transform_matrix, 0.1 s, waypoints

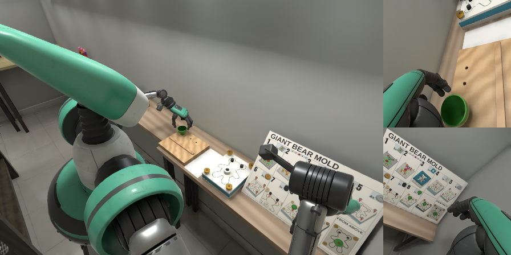R 338 -400 369, 0 0 -100, 100 0 0, 96, tips 15 -12 123, 21 106 124, 4 106 125, -13 107 122, -28 104 102. L 464 387 80, 0 0 -100, -71 70 0, 64, tips 15 -7 124, 23 -86 126, 7 -86 126, -10 -40 66, -22 -39 59. Base. Camera -12 -479 810, 42 68 -60, 83 -55 -3
right matrix: -0.001 1.000 0.000 0.338 1.000 0.001 0.001 -0.400 0.001 0.000 -1.000 0.369; gripper: 0.096; thumb: 0.015 -0.012 0.123; index: 0.021 0.106 0.124; middle: 0.004 0.106 0.125; ring: -0.013 0.107 0.122; little: -0.028 0.104 0.102
left matrix: -0.705 -0.710 0.001 0.464 -0.710 0.705 0.000 0.387 0.000 -0.001 -1.000 0.080; gripper: 0.064; thumb: 0.015 -0.007 0.124; index: 0.023 -0.086 0.126; middle: 0.007 -0.086 0.126; ring: -0.010 -0.040 0.066; little: -0.022 -0.039 0.059
base: 0.000 0.000 0.000

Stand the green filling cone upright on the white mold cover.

right matrix: -0.002 1.000 0.001 0.338 1.000 0.002 0.000 -0.400 0.000 0.001 -1.000 0.369
left matrix: -0.704 -0.710 0.002 0.464 -0.710 0.704 0.004 0.386 -0.004 0.001 -1.000 0.067; gripper: 0.063; thumb: 0.015 -0.008 0.124; little: -0.021 -0.040 0.058
